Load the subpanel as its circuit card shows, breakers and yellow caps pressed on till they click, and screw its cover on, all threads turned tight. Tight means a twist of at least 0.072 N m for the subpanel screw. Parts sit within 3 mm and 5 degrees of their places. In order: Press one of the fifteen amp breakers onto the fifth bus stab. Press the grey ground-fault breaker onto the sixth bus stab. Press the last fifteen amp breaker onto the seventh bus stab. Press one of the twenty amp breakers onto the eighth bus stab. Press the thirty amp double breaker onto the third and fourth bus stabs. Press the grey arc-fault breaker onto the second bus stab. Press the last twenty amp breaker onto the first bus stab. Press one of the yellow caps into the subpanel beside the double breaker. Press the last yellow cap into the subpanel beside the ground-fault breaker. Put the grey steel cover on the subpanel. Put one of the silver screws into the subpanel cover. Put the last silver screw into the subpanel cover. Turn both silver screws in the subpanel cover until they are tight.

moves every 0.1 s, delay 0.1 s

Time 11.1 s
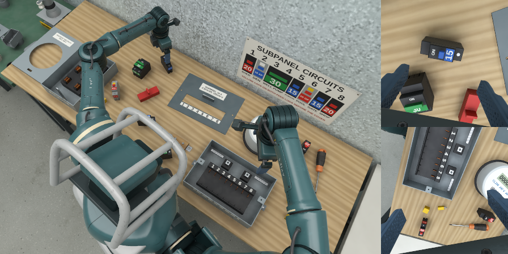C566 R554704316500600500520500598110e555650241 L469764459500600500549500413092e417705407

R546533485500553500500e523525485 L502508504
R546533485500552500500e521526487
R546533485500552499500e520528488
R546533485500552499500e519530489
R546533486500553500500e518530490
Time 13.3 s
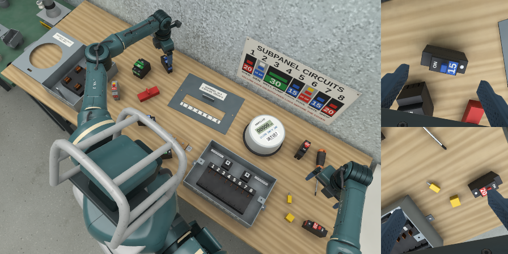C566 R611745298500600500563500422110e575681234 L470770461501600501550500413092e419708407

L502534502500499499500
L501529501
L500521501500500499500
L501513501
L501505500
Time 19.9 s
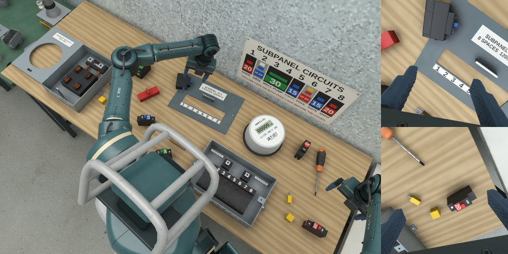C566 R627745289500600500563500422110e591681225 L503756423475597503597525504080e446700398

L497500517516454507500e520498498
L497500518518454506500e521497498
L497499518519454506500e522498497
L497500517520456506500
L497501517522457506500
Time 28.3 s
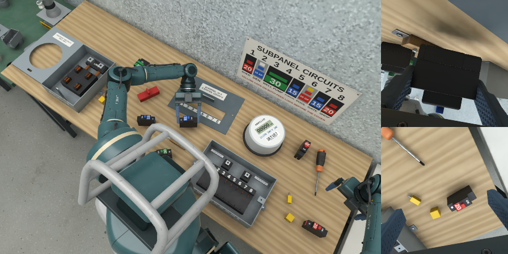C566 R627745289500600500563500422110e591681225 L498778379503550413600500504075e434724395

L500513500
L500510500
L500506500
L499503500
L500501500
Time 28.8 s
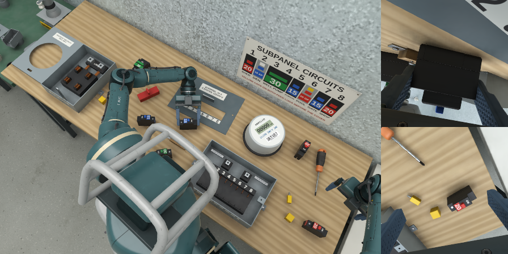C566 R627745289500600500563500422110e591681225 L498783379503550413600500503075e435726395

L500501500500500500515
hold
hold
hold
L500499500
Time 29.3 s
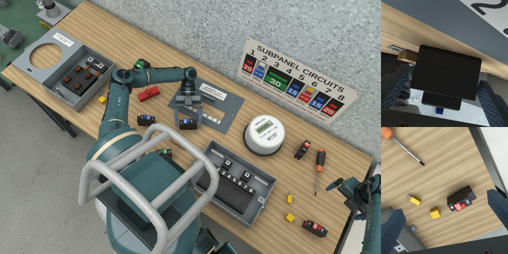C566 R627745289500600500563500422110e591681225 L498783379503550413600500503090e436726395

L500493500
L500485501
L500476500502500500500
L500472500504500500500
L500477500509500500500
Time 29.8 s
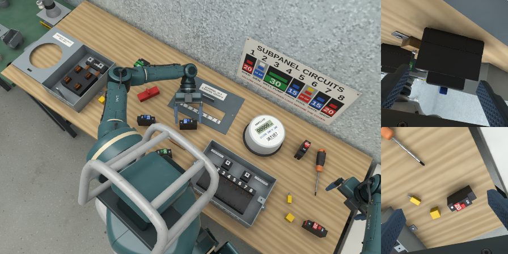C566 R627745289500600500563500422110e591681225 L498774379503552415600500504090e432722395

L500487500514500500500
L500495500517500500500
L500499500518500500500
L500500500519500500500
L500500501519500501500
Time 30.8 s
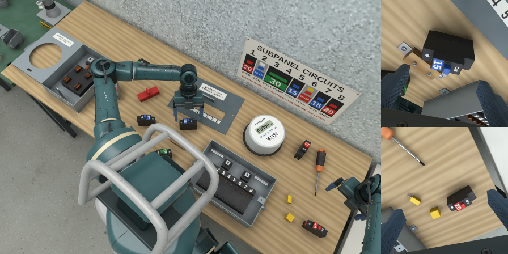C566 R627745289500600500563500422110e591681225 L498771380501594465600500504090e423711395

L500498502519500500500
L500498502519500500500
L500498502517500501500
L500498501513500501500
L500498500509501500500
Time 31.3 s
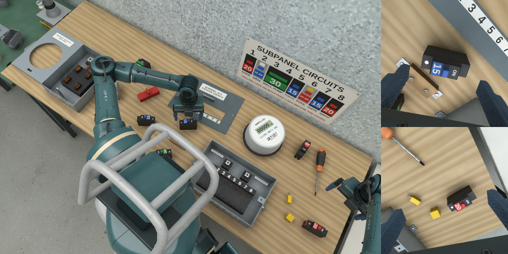C566 R627745289500600500563500422110e591681225 L498770380500600496600500504090e425709396

L500499501
L500500501501500500500
L500500500
hold
hold
hold
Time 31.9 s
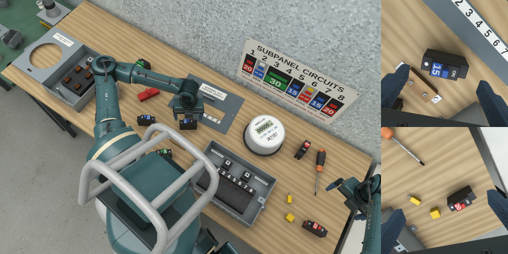C566 R627745289500600500563500422110e591681225 L498769381500600500600500504090e425709396

L500497500
L500495500
L500493500
L500493500
hold
hold
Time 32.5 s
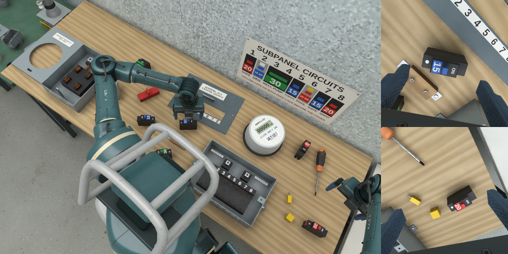C566 R627745289500600500563500422110e591681225 L498766381500600500600500504090e425708396

hold
L500507500
L500515500
L500525500
L501533500500500499500
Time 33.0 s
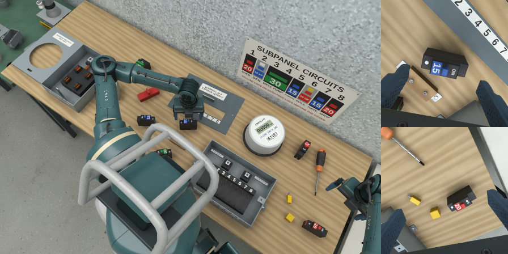C566 R627745289500600500563500422110e591681225 L498770381500600500600500504090e425710396

L501534500
L500530500
L500521500
L500513500e503502500
L500505500e500497501
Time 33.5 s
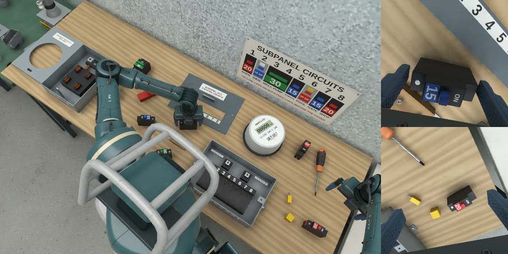C566 R627745289500600500563500422110e591681225 L498785381501600500600499504090e426715396

L500501500
hold
L500499500500500500460
L500500500500500500460
L500500500500500500460
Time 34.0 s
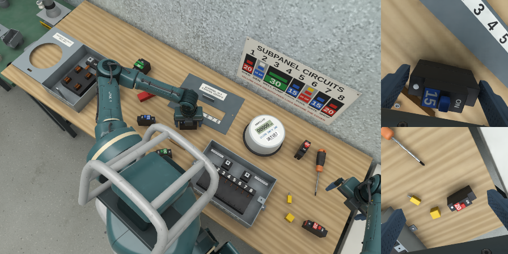C566 R627745289500600500563500422110e591682225 L498786381501600500600499504080e427714396

L500500500500500500460
L500500500500500500490
L500500500500500500490
L500500500500500500490
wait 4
L500492500
L500482500
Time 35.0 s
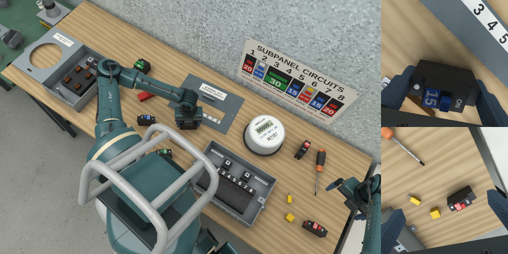C566 R627745289500600500563500422110e591682225 L498785381501600500600499504075e426714396

L500466500
L501454500500501500500
L502447498500504500500
L502449496500510500500
L505462491500521500500
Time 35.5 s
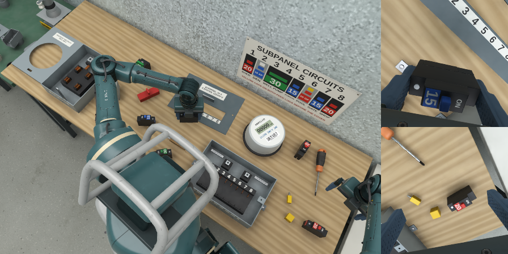C566 R627745289500600500563500422110e591682225 L499762380501600500600499497075e425707396

L509476485500532501500
L512488480500542501500e521493503
L513496478500548500500e521496503
L513500476500551500500e524498502
L514501476500552500500e525501502
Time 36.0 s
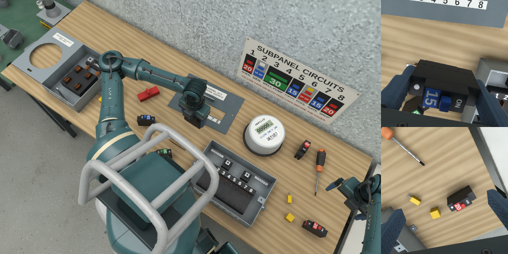C566 R627745289500600500563500422110e591681225 L505755369501600500570499429075e435705398

L514500476500553500500e525499501
L514500476500553500500
L514500476500553500500
L514499476500551500500
L513499476500552500500
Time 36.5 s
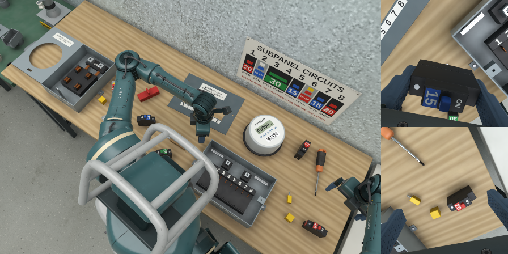C566 R627745289500600500563500422110e591681225 L513755357501600500481500402075e450705398

L513500476500552501500e528500496
L514500476500552501500e530499494
L514500476500552500500e528497493
L514500476499552500500
L513500476499552500500
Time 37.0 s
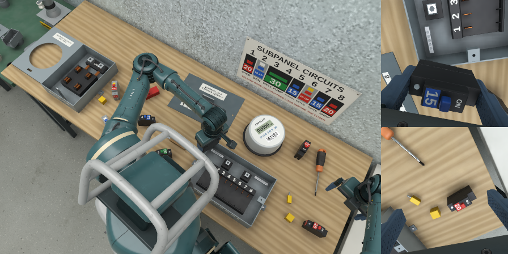C566 R627745289500600500563500422110e591681225 L520755344501600500409500459075e465705395

L513499476500552500500
L514500476500553500500
L514500476500553500500
L514500476500553500500
L514499476500552500500e527498485
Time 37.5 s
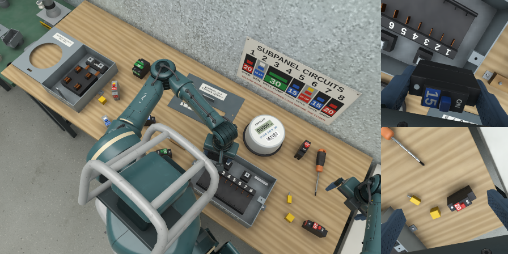C566 R627745289500600500563500422110e591681225 L527756331500600500414500552075e479706389

L514499476500552500500e525497484
L514499476500552500500e524498483
L513500476500553500500e523500483
L513500476500552500500e522500482
L513500476500551501500e522501482
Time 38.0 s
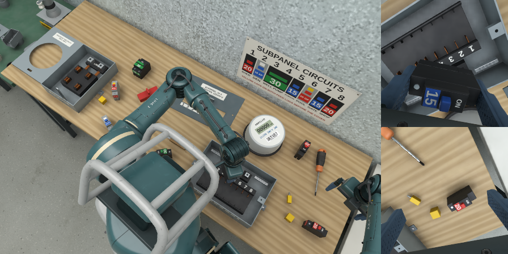C566 R627745289500600500563500422110e591681225 L535755319501600500492500600075e492705380

L512501478500547501500e519501482
L511502482499540500500e514501486
L507503488499529500500
L504503493500517500500
L502502497500507500500
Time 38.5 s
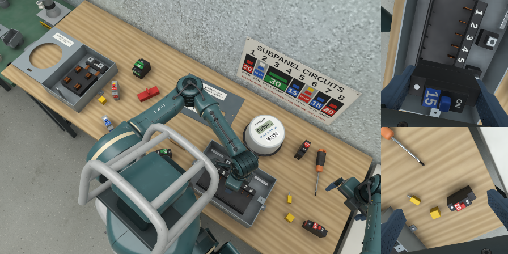C566 R627745289500600500563500422110e591681225 L540757310500600500553500585075e499706373

L501501499500502500500
hold
hold
L498504498499500500500
L496508497
L495510497
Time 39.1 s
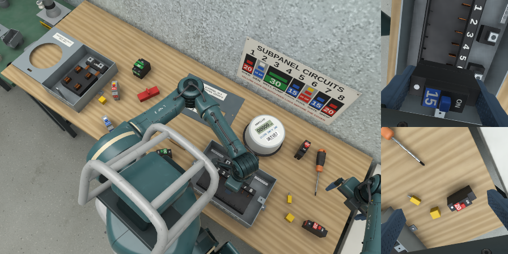C566 R627745289500600500563500422110e591681225 L539758310500600499554500584075e499707373

L496511497499500500500
L497514498
L499518500
L500524500
L500530500
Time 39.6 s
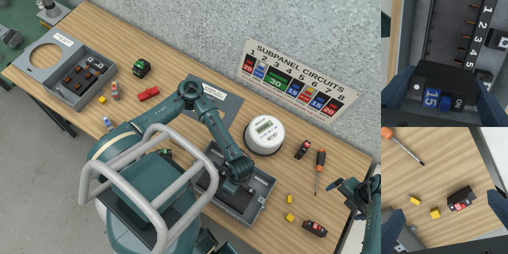C566 R627745289500600500563500422110e591681225 L538766309500600499554501584075e499713373

L500529500
L500524500
L500521500
L500518500
L500517500
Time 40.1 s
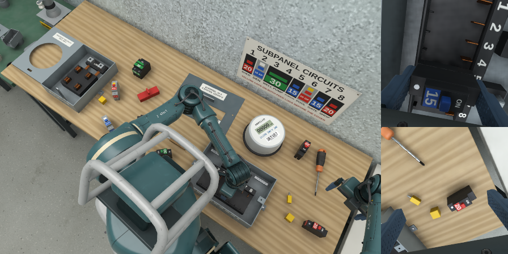C566 R627745289500600500563500422110e591681225 L538780309500600499554501584075e498720373

L500513500
L500510500
L500506500
L500501500
L500497500
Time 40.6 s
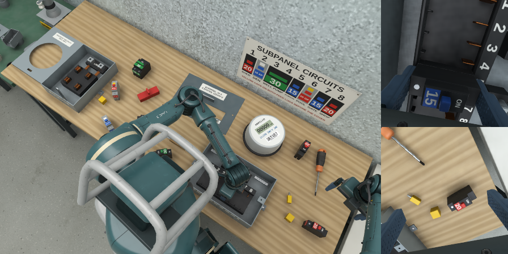C566 R627745289500600500563500422110e591682225 L538781309500600499554501584075e498720372

L500496500
hold
hold
hold
L500496500500500500512
hold
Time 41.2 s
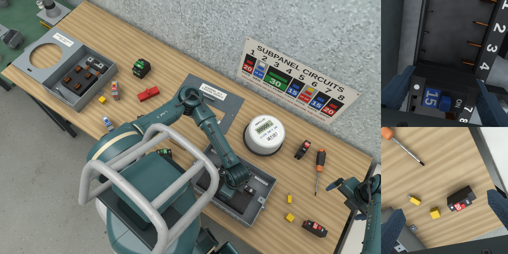C566 R627745289500600500563500422110e591681225 L538781309501600499554501584077e498720372

hold
hold
hold
hold
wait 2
L500492500
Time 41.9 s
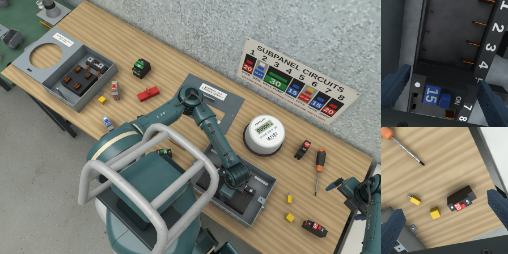C566 R627745289500600500563500422110e591681225 L538780309500600499554501584087e498719373

L499482500
L497470503500498500500
L492463508500493500503
L482466517500484500500
L471476527500474501500e473486526
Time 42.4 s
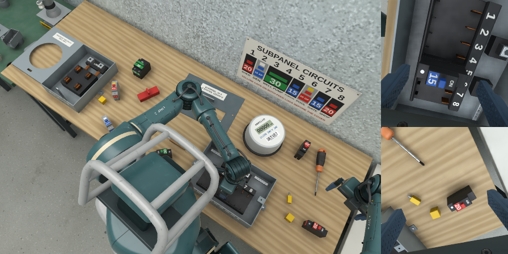C566 R627745289500600500563500422110e591681225 L534765312501600499545501590090e495712377

L461487537500465501500e458491535
L456495543500459501500e446496538
L456500547500456501500
L458501551501454501500
L461501554501454501500
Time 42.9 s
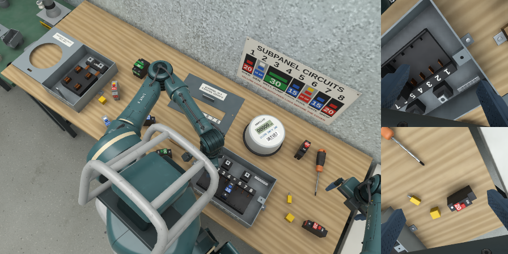C566 R627745289500600500563500422110e591682225 L512761335501600499473501596090e466710394

L464501557500454501500
L465501557500457501500
L464501555500459501500
L461500552501461501500
L457500549501462501500
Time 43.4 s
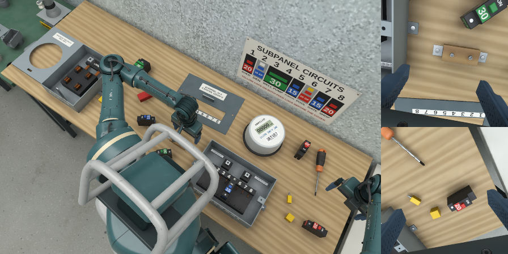C566 R627745289500600500563500422110e591682225 L492762364501600499412501548090e424709396

L453500544501463501500
L448501540501462501500
L444500534501460501500
L442500529500459500500
L441500528500457500500
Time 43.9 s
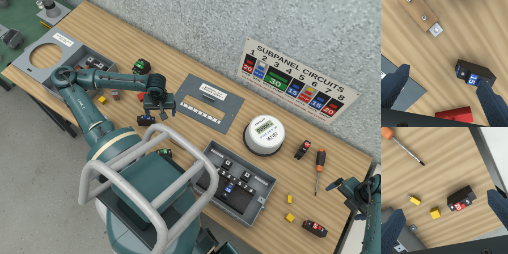C566 R627745289500600500563500422110e591682225 L464762383501600499402501478090e389705377

L442500530501456501500e460495455
L445500535501455502500e469498461
L449500539500456501500e480500471
L450501543500456501500e489499481
L451501545501456501500e493499488
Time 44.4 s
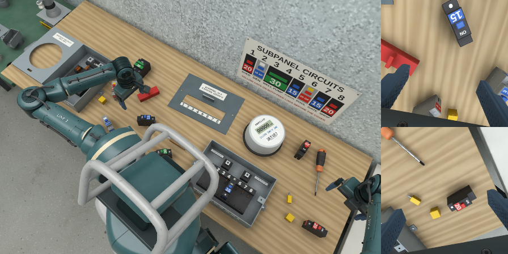C566 R627745289500600500563500422110e591682225 L435762402501600499449500414090e375703358

L453502545501458501500e498499496
L458504541501462501500e500498500
L467511532501470501500e502501504
L477516523501478501500
L488517513501488500500
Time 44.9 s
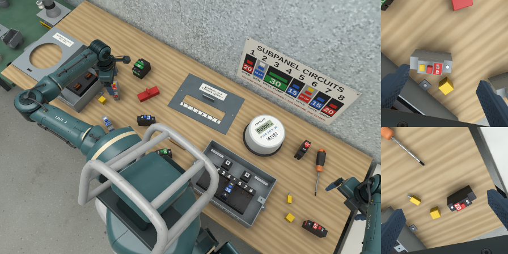C566 R627745289500600500563500422110e591681225 L414766420500600500510500400090e374703358

L496514505
L500508501
hold
hold
hold
L501505502
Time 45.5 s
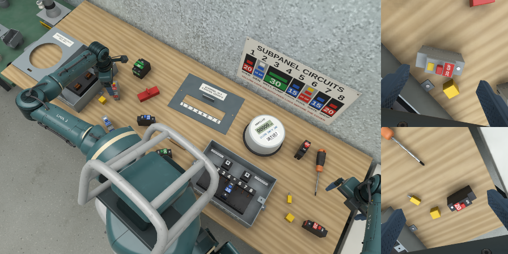C566 R627745289500600500563500422110e591681225 L413770421500600500513500401090e375703358

L502512503
L502521504
L502526505
L501527504
L501525502501500499500
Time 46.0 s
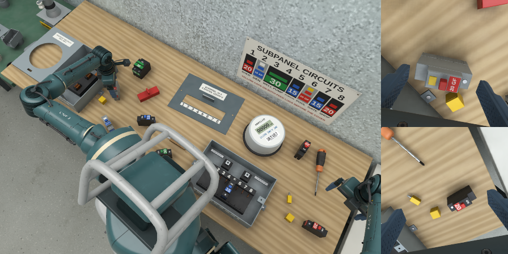C566 R627745289500600500563500422110e591681225 L414781424500600500513500401090e377703362

L500517501
L500511500
L500505500
hold
hold
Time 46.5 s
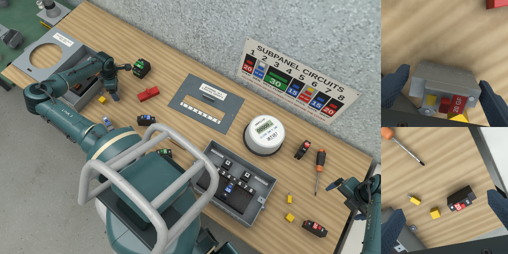C566 R627745289500600500563500422110e591681225 L414786424501600501513501401090e378703363

L500500500500500500460
L500500500500500500460
L500500500500500500460
L500500500500500500460
L500500500500500500490
L500500500500500500490
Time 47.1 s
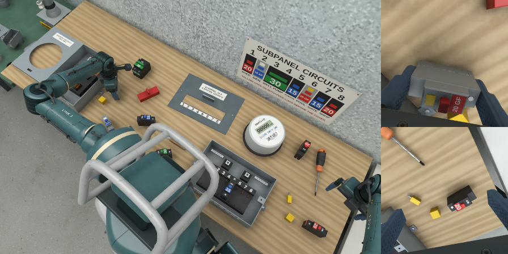C566 R627745289500600500563500422110e591681225 L414786424501600501513501401075e378703364

L500500500500500500490
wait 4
L500491500
L500481500e496501494
L500465500e494502491
L501452500e494502490
L505447496
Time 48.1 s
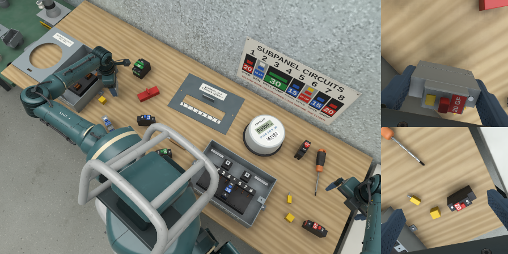C566 R627745289500600500563500422110e591681225 L414772424501600501513501401075e376704360

L511451490499501500500
L521462480499503501500
L531477471500505500500
L541490462500507500500
L546497456499508500500e502501504
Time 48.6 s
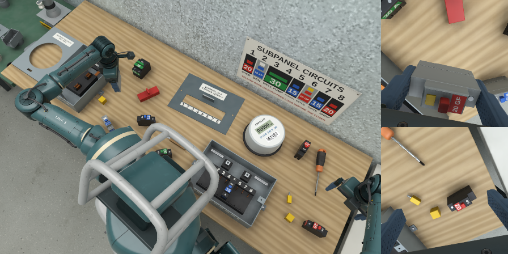C566 R627745289500600500563500422110e591681225 L427755412501600501506501400075e374703358

L548500454499508500500e506503510
L548501455499508500500e509504516
L550501458500508500500
L553500461500508499500
L556500465499508499500
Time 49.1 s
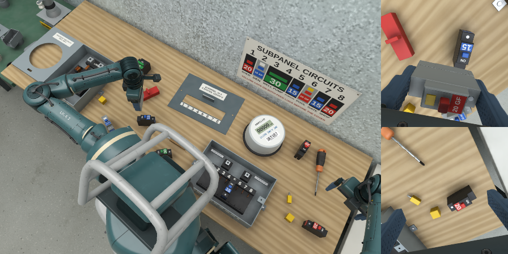C566 R627745289500600500563500422110e591681225 L454755390500600501492501400075e382704369

L558500468499508500500
L558501469499507500500
L558500466500507499500
L554500463500507499500e567504535
L550500458500507499500e572502527
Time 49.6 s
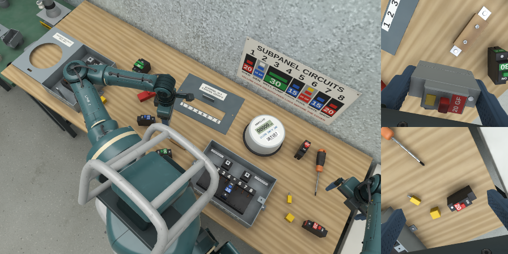C566 R627745289500600500563500422110e591681225 L484756372500600500478500402075e412707392

L545499453500507500500e573500521
L541500448499507500500
L537500446499507499500
L535500444499507499500
L536500445500508499500
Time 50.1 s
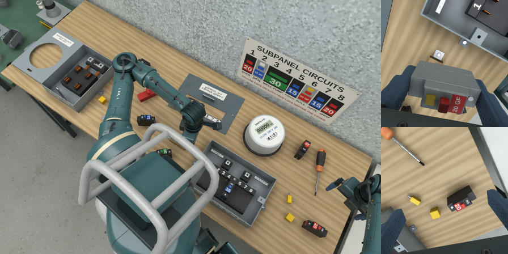C566 R627745289500600500563500422110e591681225 L505756345500600500466500406075e452708397

L539500447500508500500e576497480
L543499449499508500500
L545499452499508500500
L547500453499508499500
L546501456500508499500
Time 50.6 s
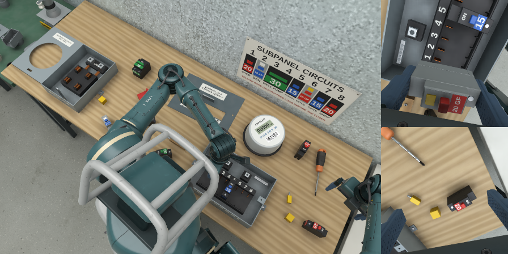C566 R627745289500600500563500422110e591682225 L528756319500600499453499412075e489707382

L540504462500507499500
L533507470500505499500
L522509481499503499500
L512509491
hold
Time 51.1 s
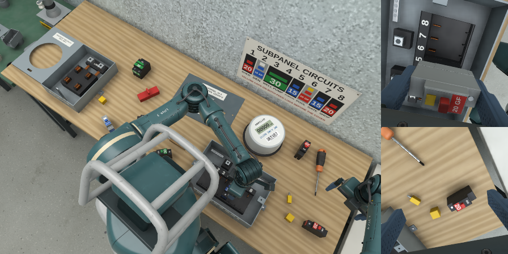C566 R627745289500600500563500422110e591682225 L543759305500600499446499416075e503709369

L501501500500501500500
hold
L500500500500500500500
hold
L500502501
L501504501
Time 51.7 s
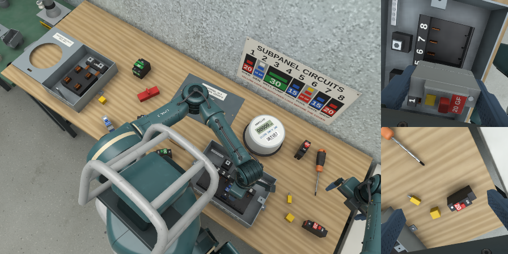C566 R627745289500600500563500422110e591682225 L543760305501600499445499416075e503709369

L501511500
L501519499
L500527500
L500530500e499512499
L499529500
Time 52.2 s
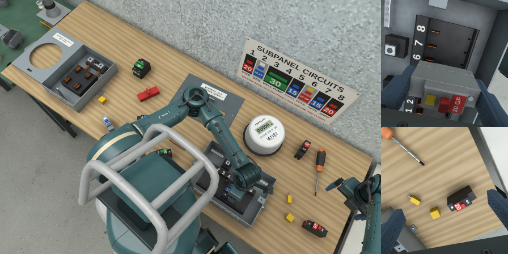C566 R627745289500600500563500422110e591681225 L544771305500600499445499416075e503715368

L499525500
L499523500
L500519501
L500516500
L500513500
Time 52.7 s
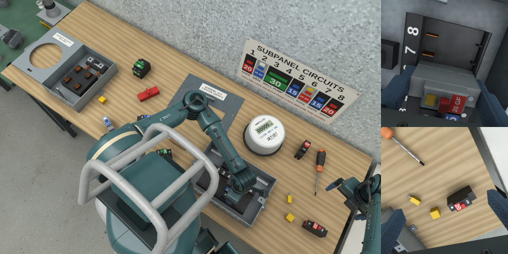C566 R627745289500600500563500422110e591681225 L544781305501600499445500416075e502720368

L500510500
L500506500
L499501500
L500497500
L500496499
